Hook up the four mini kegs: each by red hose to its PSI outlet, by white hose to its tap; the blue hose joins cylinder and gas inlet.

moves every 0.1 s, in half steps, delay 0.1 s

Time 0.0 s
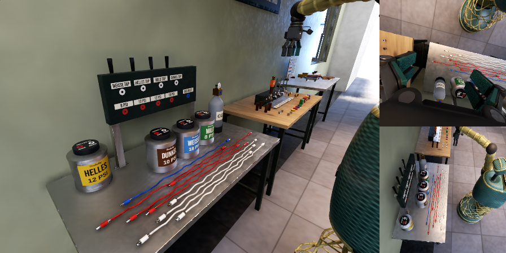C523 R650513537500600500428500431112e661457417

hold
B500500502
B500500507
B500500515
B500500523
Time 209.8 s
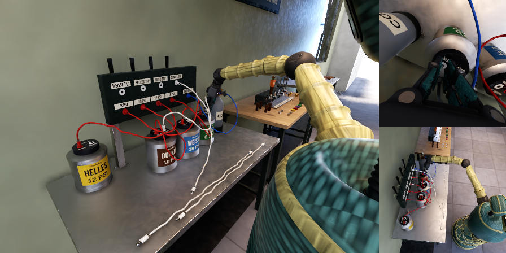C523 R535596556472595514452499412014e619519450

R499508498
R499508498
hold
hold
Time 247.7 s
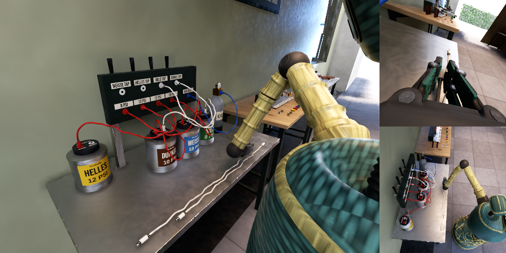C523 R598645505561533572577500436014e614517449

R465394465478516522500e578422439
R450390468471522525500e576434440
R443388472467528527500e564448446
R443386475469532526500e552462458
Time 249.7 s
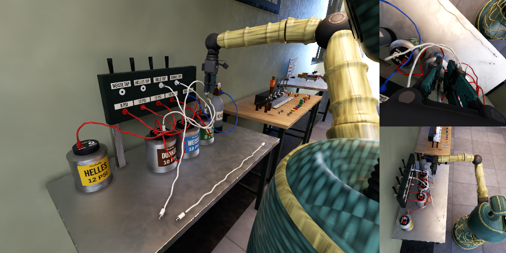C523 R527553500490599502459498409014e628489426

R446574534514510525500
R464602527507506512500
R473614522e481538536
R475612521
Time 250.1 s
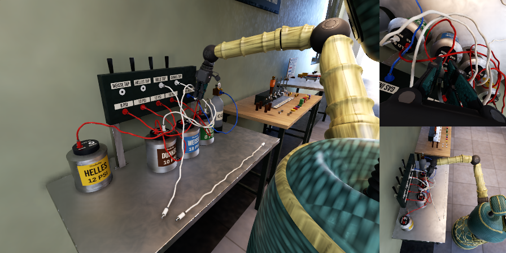C523 R515567508474596514452499412014e627493431

R474592523
R471562525
R473532522501500502500
R479516516
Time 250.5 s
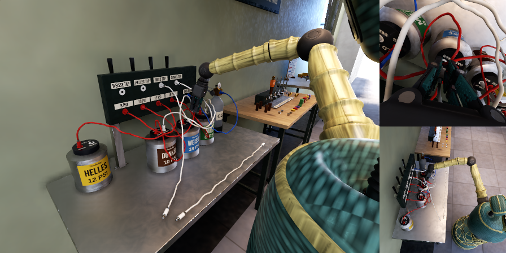C523 R509586514473595514452499412014e620500438

R489504509
hold
hold
hold
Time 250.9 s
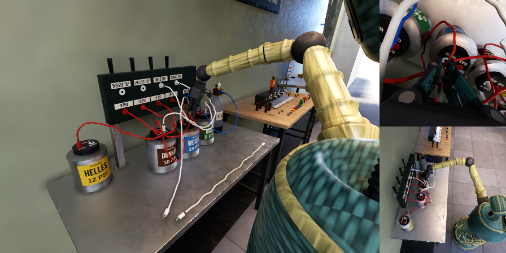C523 R507588516473595514452499412014e617502439

hold
hold
hold
R497486499
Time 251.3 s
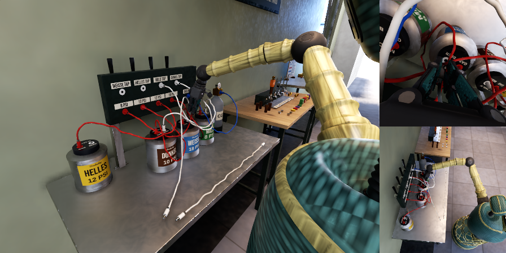C523 R507588516473595514452499412014e617502439

R497474499
R497466499
R499470498
R499482498
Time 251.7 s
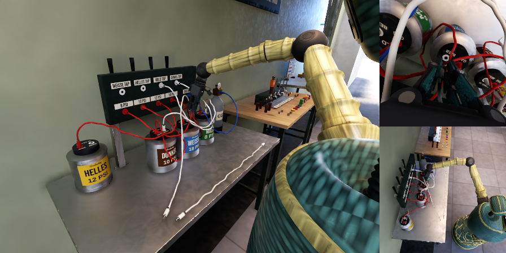C523 R507584516473595514452499412014e617500438

hold
R500500500
hold
hold
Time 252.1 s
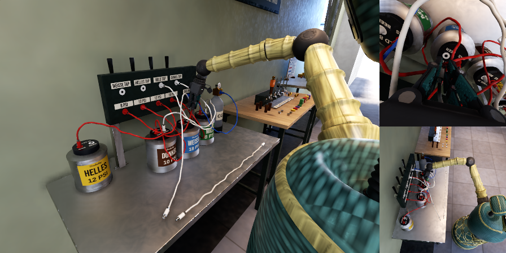C523 R507582516473595514452499412014e617500438

hold
hold
hold
R497524495e502510508
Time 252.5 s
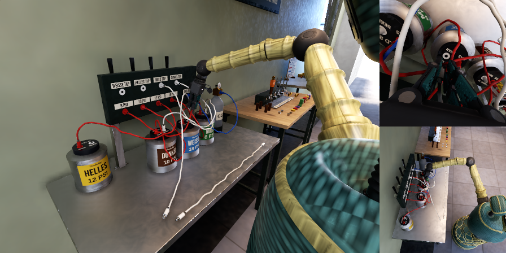C523 R507582516473595514452499412014e617500438

R494548489
R494560489
R494554489
R497538490
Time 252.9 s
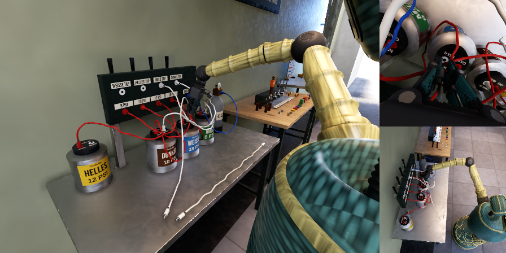C523 R506590515473595514452499412014e616502439

R500522496
R501514497
R499514498
R499516498
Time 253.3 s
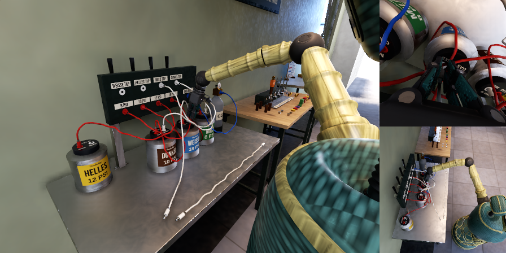C523 R506596514472595514452499412014e616503440

R500516500
hold
hold
hold
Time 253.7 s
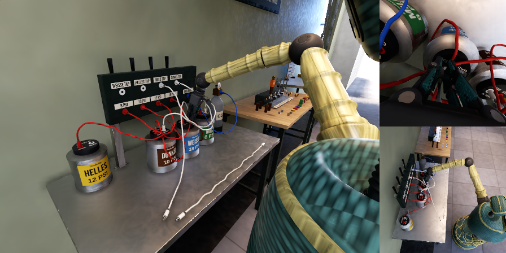C523 R505597514472595515452499412014e615503441

hold
R500518500498500496500
R500530500497500495500
R501538502496500493500e484518513
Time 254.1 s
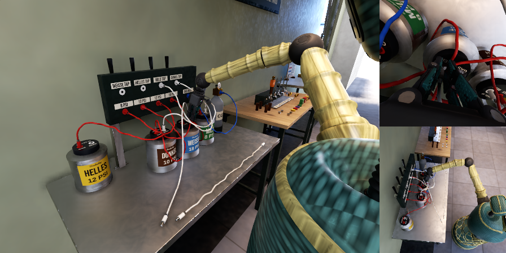C523 R505598514472595515452499412014e615504441

R503542501495500491500
R503548501
R504552503495500491500
R504552503493500488500
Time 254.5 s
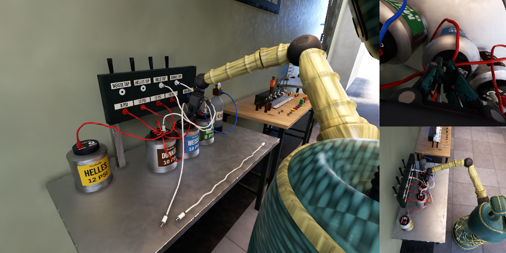C523 R505599514473595514451499413014e614505442

R503550501491498484500
hold
hold
hold
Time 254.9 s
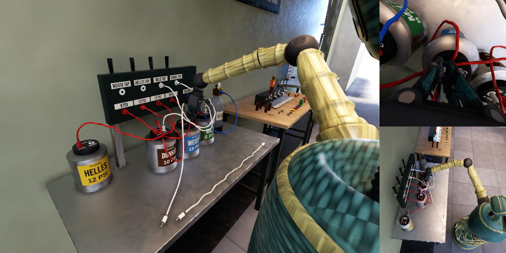C523 R505599514476596512451499413014e611505442

R503532501497500495500
R502514499499500498510
R500504500499500498505
R499498498500500500500
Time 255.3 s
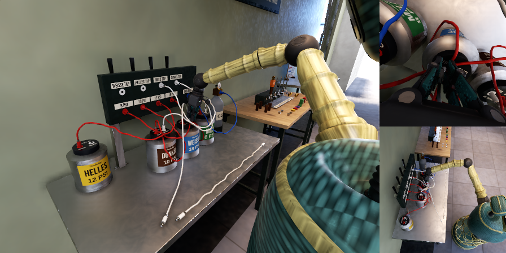C523 R505599514476596512451498413014e612505442

R494490501502498499500
R493478504503498501500
R491474505505500504500
R490478503505500504500
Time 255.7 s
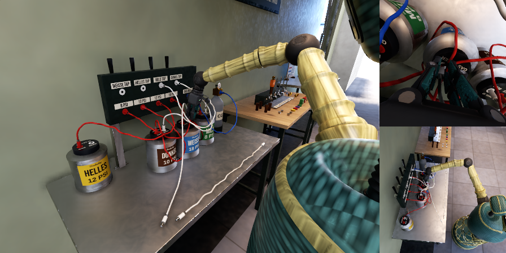C523 R504596514475596513452499413019e612504441

R494486501504500503500
hold
hold
R500500500500500500481
